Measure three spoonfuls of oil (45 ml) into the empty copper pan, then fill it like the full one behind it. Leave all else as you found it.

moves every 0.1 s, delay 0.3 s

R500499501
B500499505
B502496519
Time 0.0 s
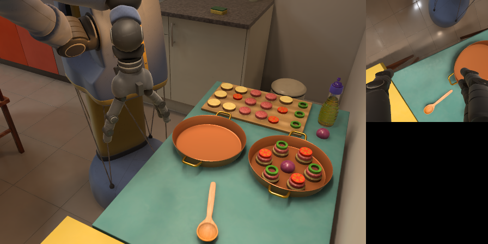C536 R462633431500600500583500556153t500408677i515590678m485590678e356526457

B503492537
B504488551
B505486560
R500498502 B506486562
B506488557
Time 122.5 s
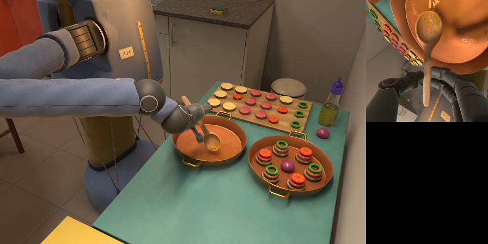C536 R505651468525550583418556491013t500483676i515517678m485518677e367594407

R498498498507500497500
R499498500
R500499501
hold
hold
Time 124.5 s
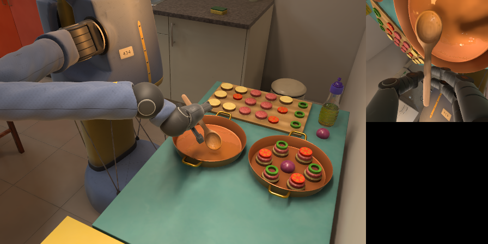C536 R506650469524554581417555489013t500483676i515517678m485518677e368592407

R506502501475502511500
R506501488477504511500
R505500468483507509500e525469513
R505499452489510506500e510483508
R504499445492511504500e503491504
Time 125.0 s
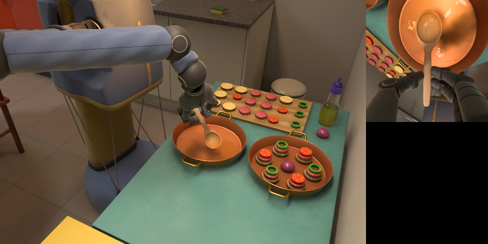C536 R509653473510587548408526471013t500483676i515517678m485518677e390566413

R504499445492511503500e505493504
R505498446492511504500
R505498445492512504500
R505499445492512503500
R504499445493511503500
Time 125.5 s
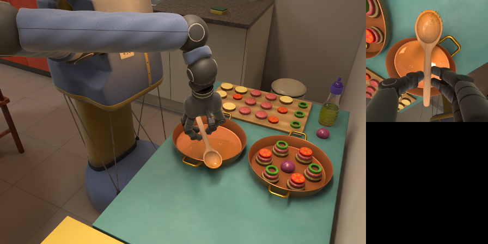C536 R511653447506596527402510484013t500483676i515517678m485518677e397555417

R504499445493511503500e515495504
R504500446492511503500
R504505454493509503500
R503512465494507502500
R502520479496505501500
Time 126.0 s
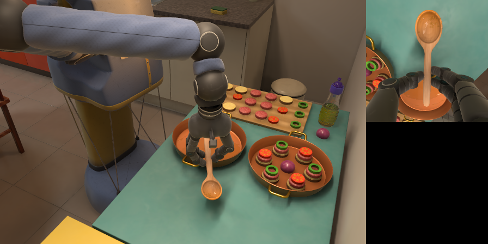C536 R514653416503599514400503505013t500483676i515517678m485518677e403553419

R501527492
R501530499498501500500
R500527501
R500520501e502511495
R500513501e502507497
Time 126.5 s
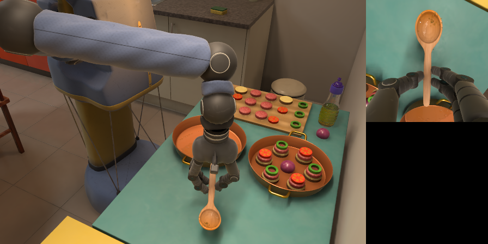C536 R515662399501600506401500516013t500483676i515517678m485518677e408556418

R500509502
R500507502
R500503501
hold
hold
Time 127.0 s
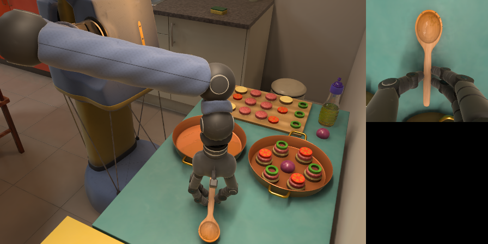C536 R515673399501600505401500516013t500483676i515517678m485518677e409561416

Rt500510496i500491497
Rt500504499i500496499m500496499
Rt500499500i500501500m500501500
Rt500498500i500502500m500502500
Rt500498500i500503500m500503500
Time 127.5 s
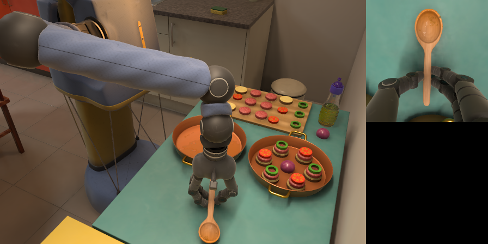C536 R515674399501600505401500516013t500482676i515517677m485518677e409561416

Rt500497500i500504500m500504500
Rt500490500i500511500m500510500
Rt500490500
Rt500492500
Ri500503500
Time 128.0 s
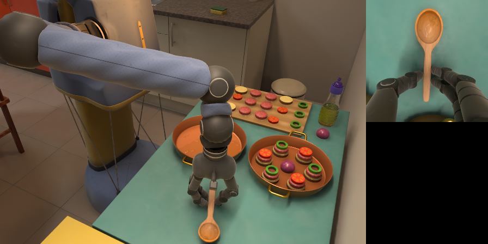C536 R515674399501600505401500516020t500479676i515520678m485521678e409561416

hold
hold
Ri500501500
hold
hold
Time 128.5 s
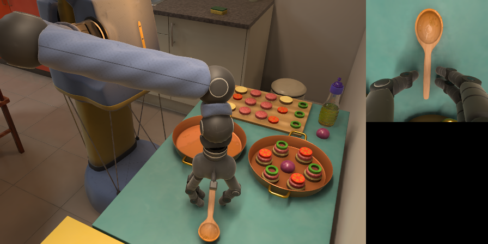C536 R515674399501600505401500516039t500468676i515530678m485530678e409561416

hold
hold
hold
hold
hold
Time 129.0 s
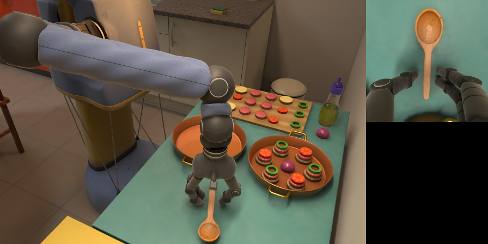C536 R515674399501600505401500516040t500468676i515531678m485530678e409561416

hold
hold
hold
hold
hold
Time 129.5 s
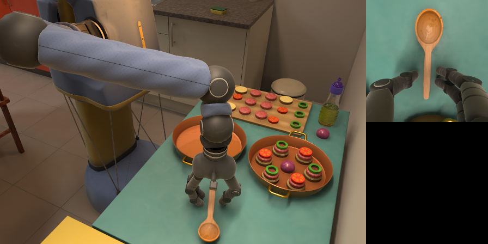C536 R515674399501600505401500516040t500468676i515531678m485530678e409561416

hold
hold
hold
hold
hold
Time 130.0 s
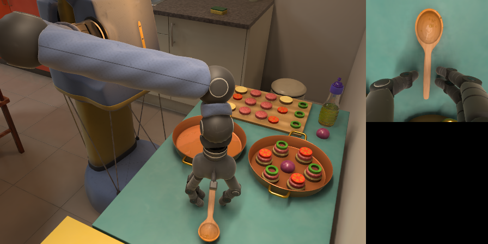C536 R515674399501600505401500516040t500468676i515531678m485530678e409561416

hold
hold
hold
hold
hold
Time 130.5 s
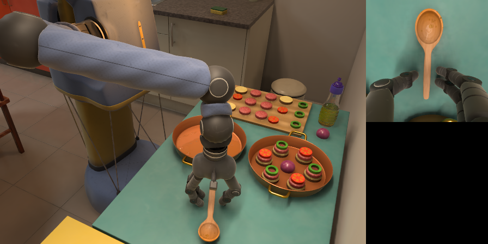C536 R515674399501600505401500516040t500468676i515531678m485530678e409561416

hold
hold
hold
hold
hold
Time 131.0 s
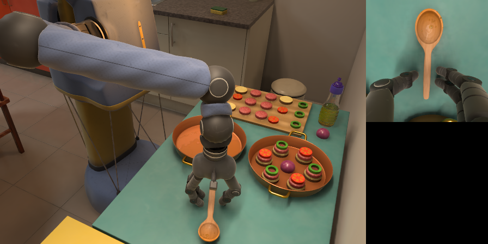C536 R515674399501600505401500516040t500468676i515531678m485530678e409561416

R500493502498501500500
R500485502496501501500
R500470503496500501500
R504461505
R515463513499501500500e515482511
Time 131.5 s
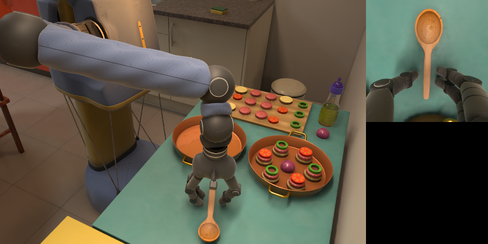C536 R515673399501600504401500517040t500468676i515531678m485530678e409561416

R529472522e528484513
R538485529
R542495531
R543499532500501500500
R543499533e543499514
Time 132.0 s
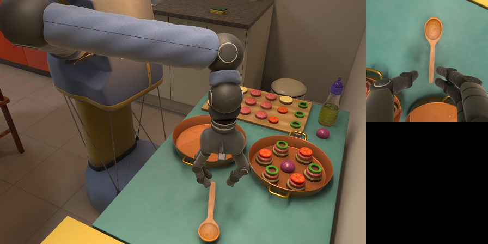C536 R522657404501600500402501518040t500468676i515531678m485530678e415551421

R543498533e543488522
R543498533e543490524
R543497533e542498521
R542499532500501500500
R542499532
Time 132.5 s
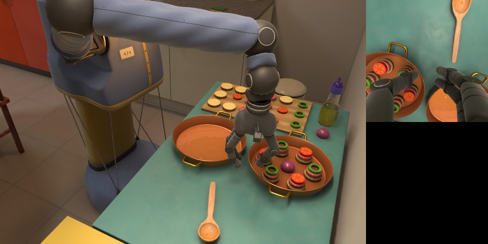C536 R545656421500600500402500519040t500468676i515531678m485530678e438548430

R543499533500501499500
R543498533
R543498533
R543498533
R543499532500501499500e542509532
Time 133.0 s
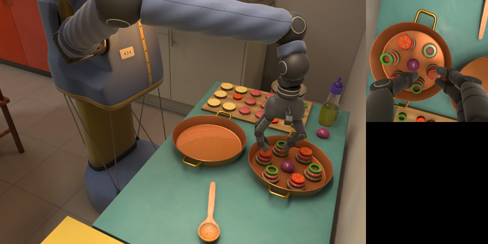C536 R569656438499600500402499520040t500468676i515531678m485530678e461548443

R543500532
R543498532
R543498533
R542499533500501500500
R542500533e542512554
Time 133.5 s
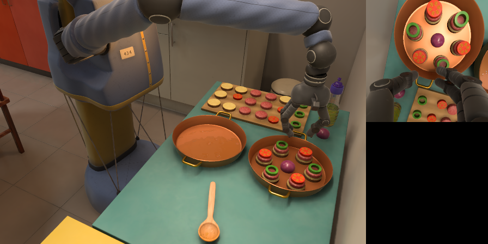C536 R593656455500600500402500521040t500468676i515531678m485530678e483552460

R541500532499501499500e539513555
R534506527e533521543
R524514518
R512516508
R503513503
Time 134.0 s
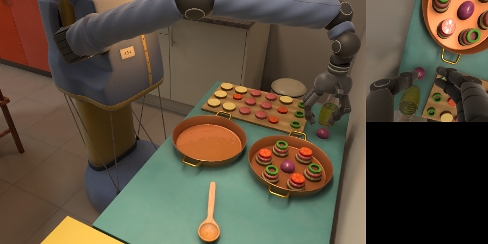C536 R617656473499600501403499522040t500468676i515531678m485530678e505558486

R499507501
hold
hold
hold
hold
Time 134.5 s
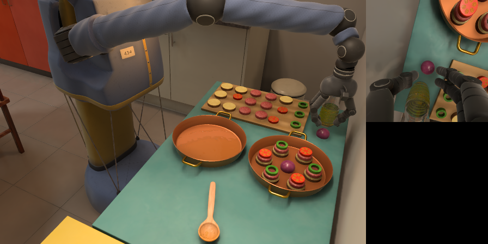C536 R624663478500600500403500523040t500468676i515531678m485530678e511565493

R498499500
hold
hold
hold
R499503501t500495500i500505500m500505500
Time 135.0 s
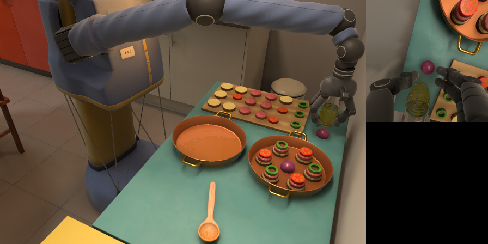C536 R623663478500600500403500523040t500468676i515531678m485530678e511565492

R498508500
R498513500
R498516500i500501500
R498517501
R499515501
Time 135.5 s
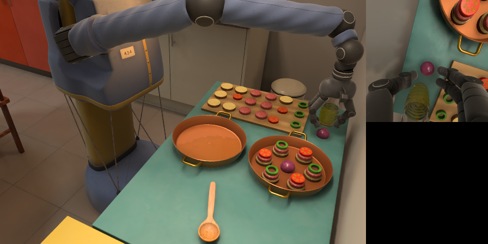C536 R623665477500600500403500523047t500465676i515534678m485534678e511565491

R500511501
R499506501
R499502501
hold
hold
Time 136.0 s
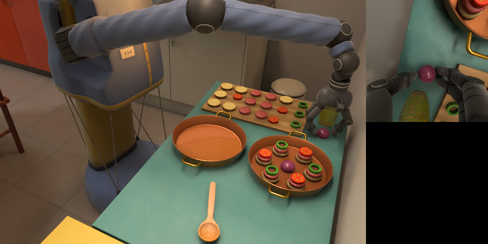C536 R623673477500600500403500523050t500463676i515535678m485535678e511570488

hold
R499500501
R499501501
R499499501
hold
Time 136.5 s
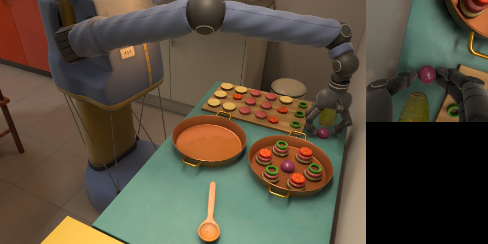C536 R623674477500600500403500523050t500463676i515535678m485535678e511570488

hold
hold
hold
hold
hold
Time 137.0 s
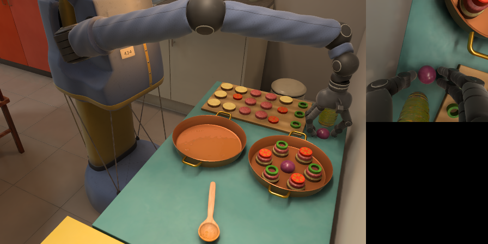C536 R623674477500600500403500523049t500463676i515535678m485535678e511570488

Rt500504500i500496500m500496500
hold
Rt500504500i500496500m500496500
Rt500504500i500496500m500496500
Rt500504500i500496500m500496500
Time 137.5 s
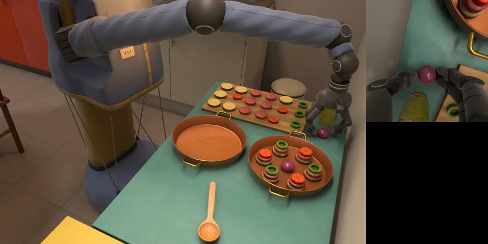C536 R623674477500600500403500523048t500464676i515534678m485534678e511570488

Rt500504500i500496500m500496500
Rt500499500i500500501m500496500
Rt500502500i500499500m500499500
Rt500505498i500497499m500498499
hold
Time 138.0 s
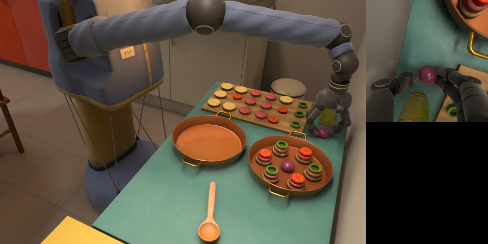C536 R623674477500600500403500523037t500469677i515529678m485529678e511570488

Rt500506499i500497499m500497499
hold
Ri500496499
hold
hold
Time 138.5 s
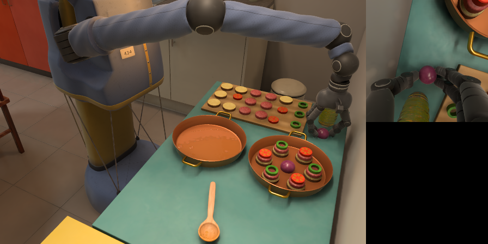C536 R623674477500600500403500523036t500471676i515529678m485528678e511570488

R499492501
R499483501
R499469501m500496500
R495461501t500503499i500497500m500497500
R480463499t500504499i500497500m500496500
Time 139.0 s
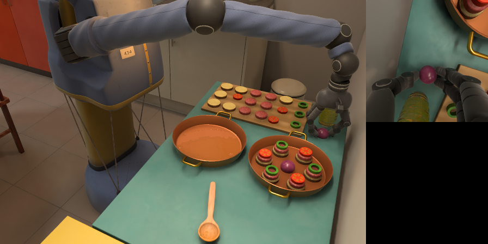C536 R623673477500600500403500523034t500472676i515528678m485528678e511569488

R473474498t500502501i500498501m500497501
R483488498t500502502i500498501m500497501
Rt500502502i500497501m500496501
R500501502t500504500i500496500m500495500
Rt500506500i500495500m500494500
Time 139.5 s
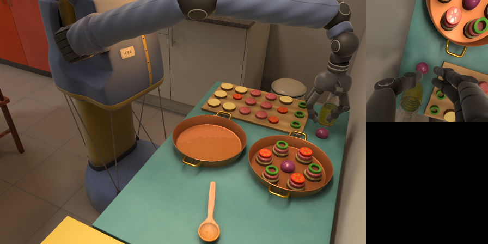C536 R616656476501600500403501523023t500478675i515523677m485522678e503557484

Rt500506500i500495500m500494500
Rt500502500i500499500m500498500
R502501502t500488500i500509500m500511500
R505503503t500479500i500518500m500521500
R510507503i500516500
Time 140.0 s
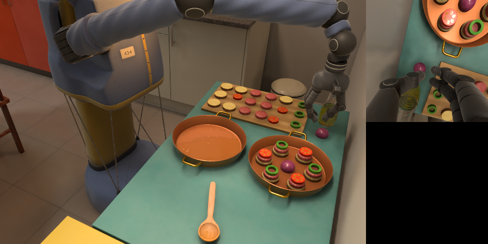C536 R615656476500600500403500523010t500484677i515518678m485515678e503556484

R516511504
R515512504500501500500
R509509503
R503505501
R500502501
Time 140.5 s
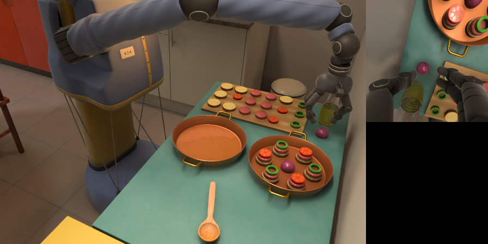C536 R619660477500600500403500523047t500465677i515534678m485534678e508561488

hold
hold
hold
hold
hold
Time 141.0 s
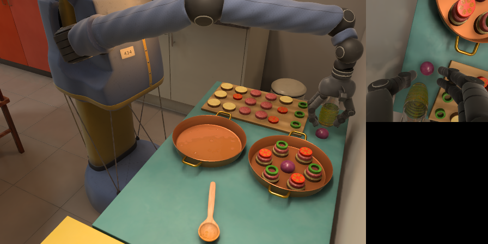C536 R622663477500600500403500523049t500464677i515535678m485535678e510564490

hold
R499503501
R499508501
R499514501
R499516501
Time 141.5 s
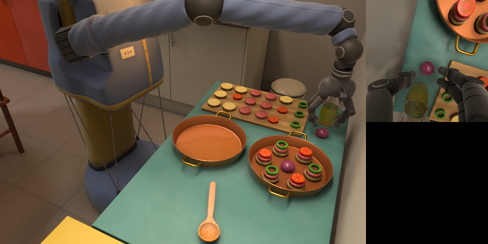C536 R622663477500600500403500523049t500464677i515535678m485535678e510564490

R499516501
R499515501
R499511501
R500506501
hold
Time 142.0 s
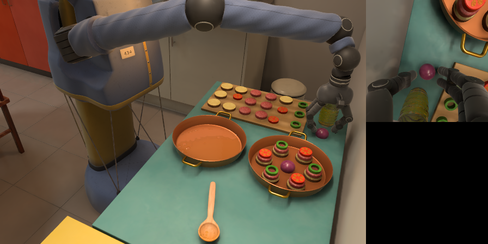C536 R622670477500600500403500523049t500464677i515535678m485535678e511568488

hold
R499500501
hold
Rt500501500i500499500m500499500
Rt500506500i500495500m500495500
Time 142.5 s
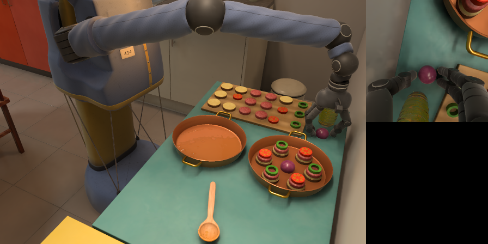C536 R622674477500600500403500523049t500464677i515535678m485535678e511570487

hold
Rt500506500i500495500m500495500
Rt500506500i500495500m500495500
Rt500506500i500495500m500495500
Rt500501500i500501500m500499500
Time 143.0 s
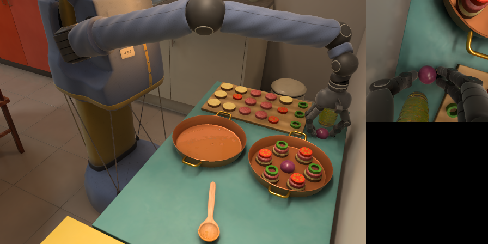C536 R622674477500600500403500523042t500468677i515532678m485532678e511570487

Rt500504498i500498499m500498499
Rt500506498i500496499m500496499
Rm500496499
hold
hold
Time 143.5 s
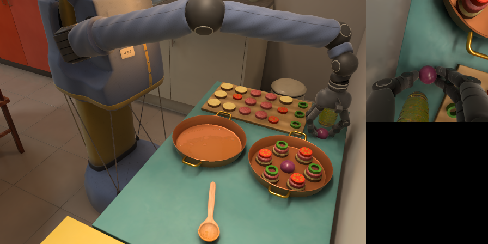C536 R622674477501600500403500523037t500470677i515529678m485529678e511570487

R499498502
R499496502
R499494501
R499492501
R499489501
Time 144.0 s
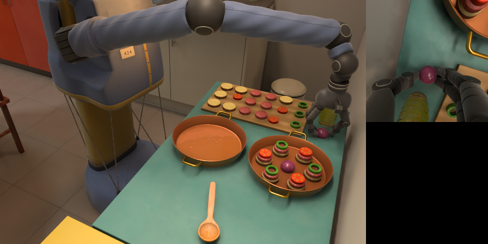C536 R622674477500600500403500523035t500471677i515529678m485529678e511570487

R499484501
R499473501
R495465501
R480466499
R464473496
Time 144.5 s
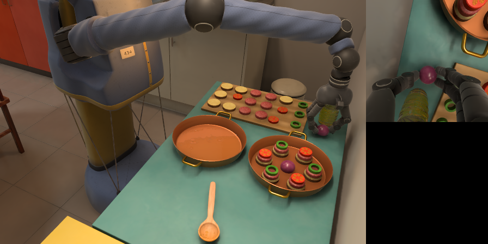C536 R622669477500600500403500523035t500471677i515529678m485529678e510567488

R452484494
R446494494
R445499494500500501500
R445500494
R445499495e458489464
